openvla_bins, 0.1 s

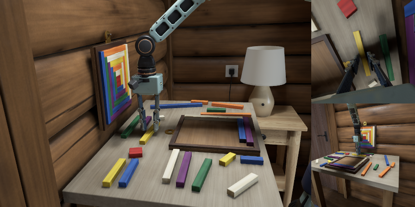R -21 76 971, 5 95 30, -96 -4 29, 32. Base. Camera 403, -5 -95 -30

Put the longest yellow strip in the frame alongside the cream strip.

128 129 128 128 128 128 60 128 128 128
